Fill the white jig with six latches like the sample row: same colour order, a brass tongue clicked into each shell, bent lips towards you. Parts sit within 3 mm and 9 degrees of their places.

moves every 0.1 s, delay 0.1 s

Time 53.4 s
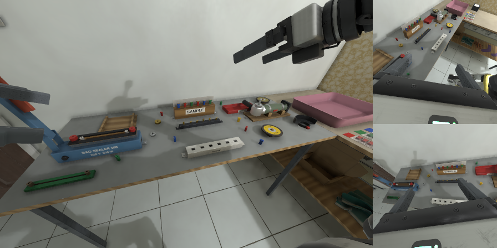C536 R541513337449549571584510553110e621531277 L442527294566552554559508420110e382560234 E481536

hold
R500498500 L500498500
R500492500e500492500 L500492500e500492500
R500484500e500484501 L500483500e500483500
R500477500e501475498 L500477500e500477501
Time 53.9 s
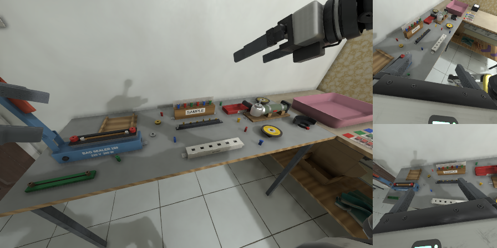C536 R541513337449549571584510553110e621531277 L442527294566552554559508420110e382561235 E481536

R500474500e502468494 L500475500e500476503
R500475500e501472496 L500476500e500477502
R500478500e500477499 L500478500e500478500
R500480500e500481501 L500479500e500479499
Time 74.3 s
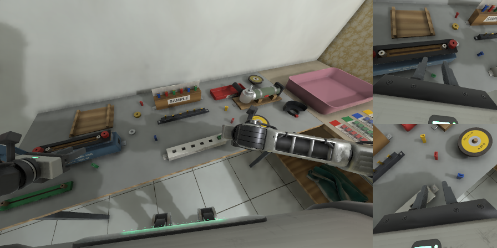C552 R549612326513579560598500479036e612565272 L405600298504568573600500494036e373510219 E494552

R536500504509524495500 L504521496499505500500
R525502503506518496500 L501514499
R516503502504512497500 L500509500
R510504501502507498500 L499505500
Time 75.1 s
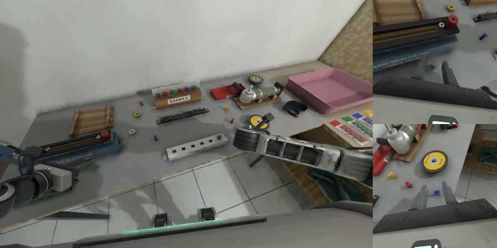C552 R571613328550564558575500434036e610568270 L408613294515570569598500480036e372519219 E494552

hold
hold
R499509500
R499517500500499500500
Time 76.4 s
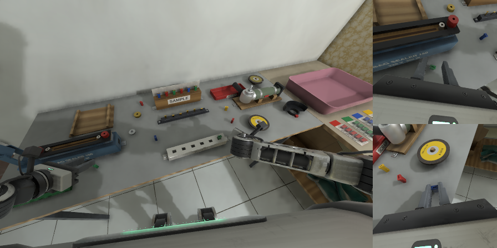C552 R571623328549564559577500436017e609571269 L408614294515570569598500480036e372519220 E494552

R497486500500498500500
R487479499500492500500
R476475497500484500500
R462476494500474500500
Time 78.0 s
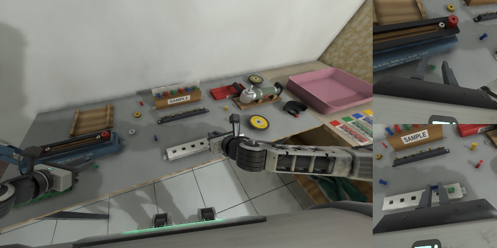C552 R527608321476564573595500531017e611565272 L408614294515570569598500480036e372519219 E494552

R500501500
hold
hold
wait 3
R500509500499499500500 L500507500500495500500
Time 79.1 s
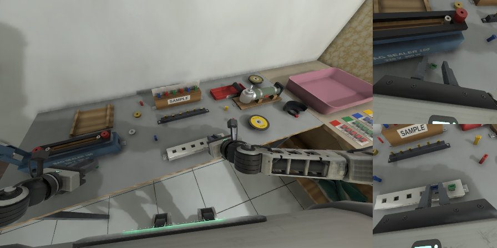C552 R527615321475564572595500533017e611566271 L408619294508570571599500489036e371525220 E494552

R500508500 L500509500
hold
R500501500 L500501500
hold
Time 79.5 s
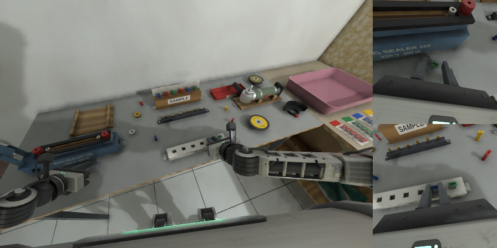C552 R527618321475564572595500533017e610568271 L408623294507570571600500490036e371530221 E494552

L500500500500500500464
hold
hold
hold
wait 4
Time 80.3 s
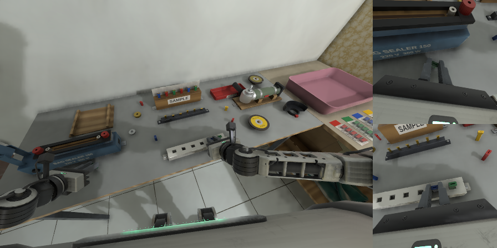C552 R527618321475564572595500533017e610568271 L408623294507570571600500490017e371530221 E494552

hold
hold
R500500500500500500510
R500500500500500500509
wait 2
R500496500 L501496500
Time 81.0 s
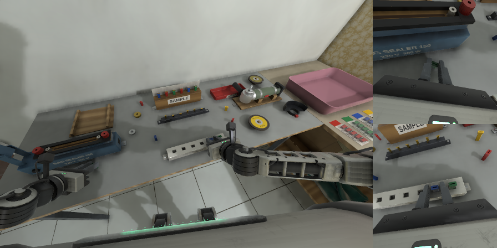C552 R527618321475564572595500533026e610568271 L408623294507570571600500490017e371530221 E494552

R500490500 L502489501
R504486504498503500500 L511482506500498501500
R511487511496508499500 L526479513500496501500
R521491520492515498505 L542481519500495500500
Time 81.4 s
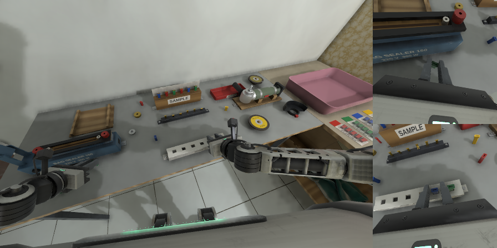C552 R528614323478566572596500530026e611566271 L411617296505570571600501493017e371528221 E494552

R532494530488523498500 L553488522500494500500
R539497537484529499500 L559493524500493500500
R543499541482533501500 L561494524500493500500e530581536
R542499540483532503500 L562495522500493500500
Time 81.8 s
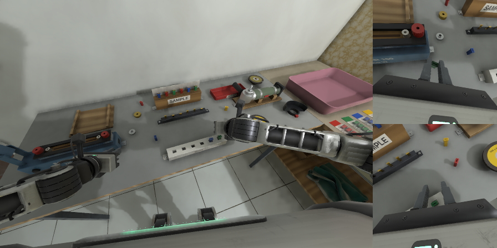C552 R542612336503579561600500494031e609564277 L435612306498571571600500502017e375551227 E494552

R537500534485528504500 L563495519500492500500
R529502526488522504500 L563495515500492500500
R521503519492516503500 L564495512500492500500
R514503513496510502500 L565495508500492500500
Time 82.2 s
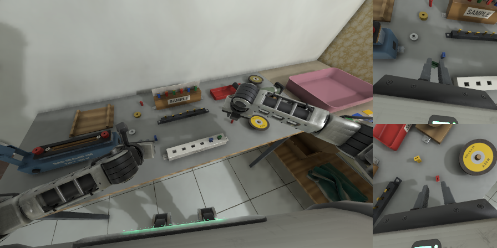C552 R557612350518590539590500456031e605562284 L461610313490571570599501513017e397581246 E494552

R509504508497506501500 L566494504500492500500
R505504504498504501500 L565494501500493499500
R502504502 L563495500500494499500
R500503501 L554496499500494499500
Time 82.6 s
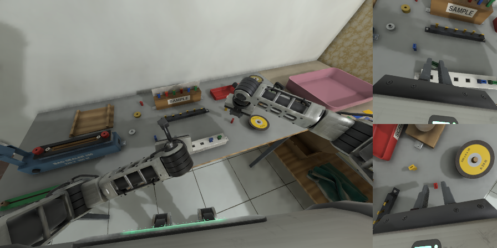C552 R560613353520592533586500449031e603562286 L486608315483571569597501524017e429593260 E494552

R500502500 L541498499500495500500
L528501499
L518502499500499499500
L510503499500499499500
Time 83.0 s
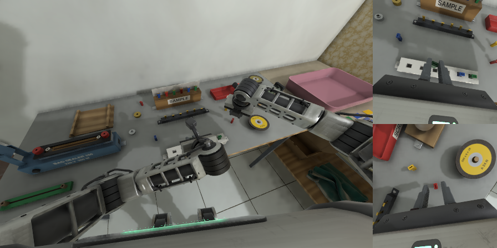C552 R560614353520592533586500448031e603562286 L505608315478571567595501531017e450592264 E494552

L505504500
L501504500
L500502500
hold
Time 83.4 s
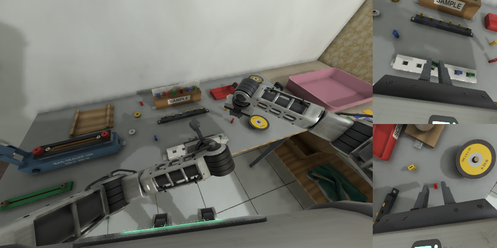C552 R560614353520592533586500449031e603562286 L507609315478571567595500531017e453592263 E494552

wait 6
Le497495509
Le495492516
L499501500500497500500
L499504500500492500500
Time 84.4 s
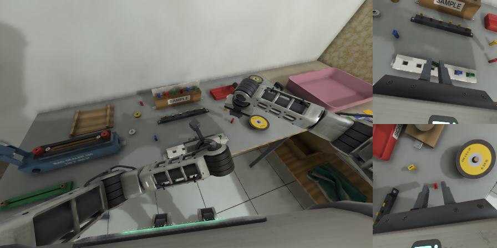C552 R560614353520592533586500449031e603562286 L507609315478571567595500531017e451591267 E494552

R500503500 L500508499500487500500
R500511500 L500512499500484500500
R500518500 L500514500500487500500
R500519500501499499500 L500513500500493500500
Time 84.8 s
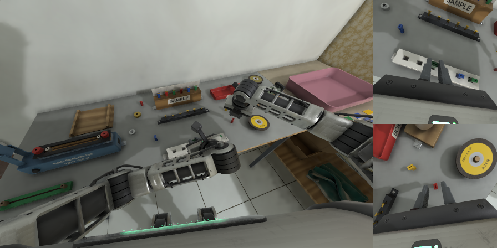C552 R560616353520592533586500448031e602562286 L507612315466571562588500547017e457590266 E494552

R500516500 L500512500
R500511500 L500509500
R500506500 L500506500
R500502500
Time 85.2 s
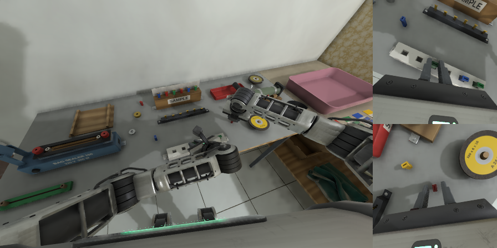C552 R560623354520592534586500449031e601565285 L507617315462571560585500553017e459591264 E494552

hold
R500500500500500500469
hold
hold
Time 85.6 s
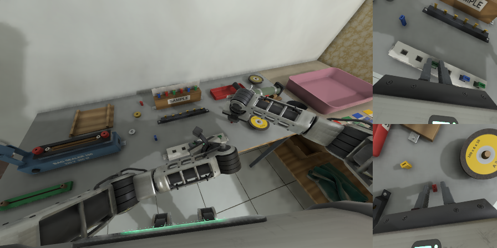C552 R560623354520592534586500449014e601565285 L507618315463571560585500553017e459591264 E494552

hold
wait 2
L500500500500500500510
L500500500500500500509
hold
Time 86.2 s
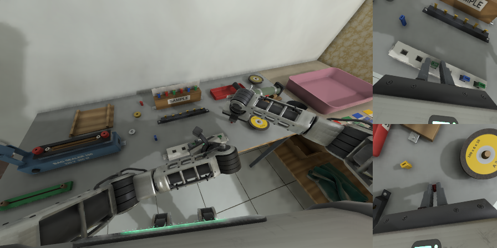C552 R560623354520592534586500449010e601565285 L507618315463571560585500553027e459591264 E494552

hold
R500497500 L500497500
R499491499 L500491500
R495485496500503501500 L497487504501501500500
R488482490500506501500 L490487510501503500500
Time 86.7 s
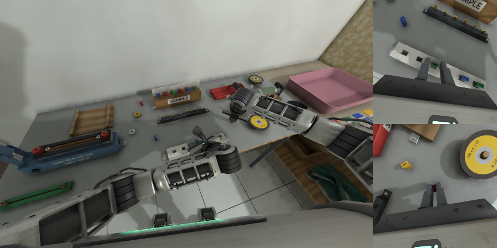C552 R560622353520592534586500449010e602564285 L507616315463571560585500553026e459591264 E494552

R481482485500509500500e493498508 L479490520501506500510
R477485482500511499500 L469493531501510501500
R475489480499512500500 L462496539502512501500
R475492479499512500500 L458498542503513501500
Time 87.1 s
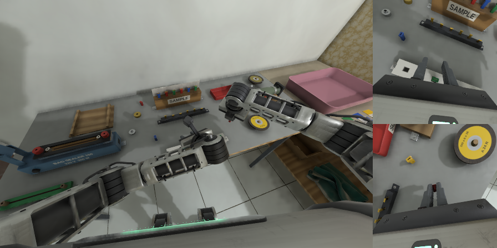C552 R553614347524592532579500439010e599564288 L499612323468570564589500545036e449590268 E494552

R475493479500512500500 L457498543503514501500
R475494478500512500500 L456498543503514501500
R475495478500513500500 L456499543503513500500
R474496479500513500500e479501512 L457499543503513500500
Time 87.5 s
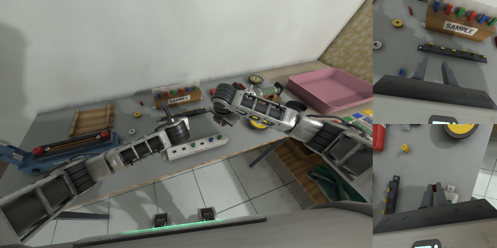C552 R542611338529592527567500426010e591568291 L480611342481566572597500526036e426584271 E494552

R474496479499512500500e480494515 L457499543503514501500
R475495479499512500500e481490517 L457499543503514500500
R475496478499513500500e481485519 L457500543502514500500
R475496479500513500500e481482519 L457500543502514500500
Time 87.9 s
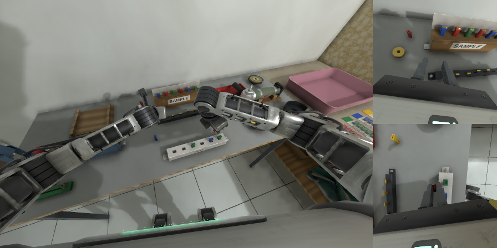C552 R531609329533592520552500415010e582567297 L461611360495563577600500506036e409576271 E494552

R477497481500512500500e480484516 L459500541503513499500
R480498483500510501500e481488512 L463501537503512499500
R485499487500507501500e486493507 L469502531502510500500
R490501491500505501500e489497504 L477503523502507500500
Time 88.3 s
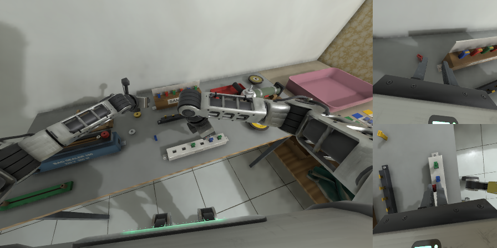C552 R522608320537592515536500407010e573561304 L443611378511560579599500487036e401566273 E494552

R494502495499503500500e494499502 L485503515501505500500
R497503498e497498502 L491504510500504500500
R499503500500501500500e499497502 L494503506
R500502500 L497504502
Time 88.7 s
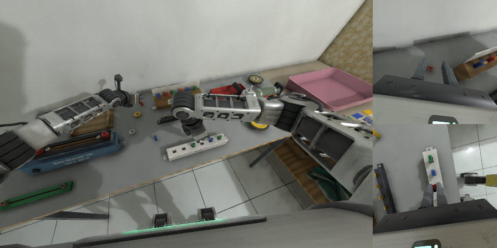C552 R518609317537592512532500405010e570559305 L435612386518559579598500478036e401561277 E494552

L500503501
L501502500
hold
hold
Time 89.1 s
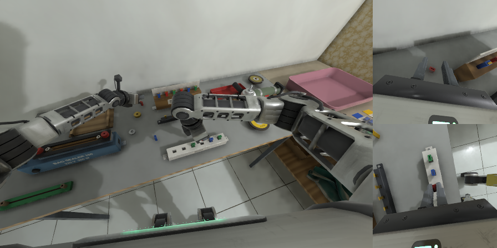C552 R518609317537592512531500405010e570559305 L435613386518559579597500478036e402560278 E494552

L500500500501500500500
hold
hold
R499509500e500497501 L500508500
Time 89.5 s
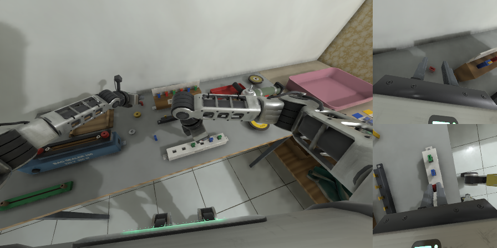C552 R518609317537592512531500405010e570559305 L435613386518558579597500477036e401561277 E494552

R499517500e499495503 L500517500500501500500e505499505
R499519500e498493503 L500521500499502500500e505496507
R500516500e498493503 L499517501e505496507
R500512500e498494503 L500512500500501500500e505497505
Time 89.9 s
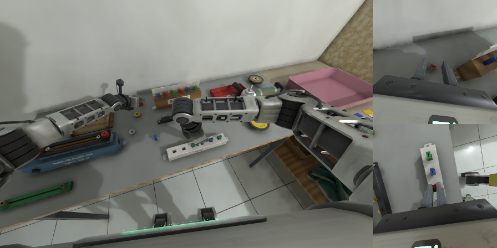C552 R518615317537592512531500405010e570557306 L435619386519559579597500476036e403560279 E494552

R500508500e499496502 L501508500e504498504
Re499498501 L500504500
hold
hold
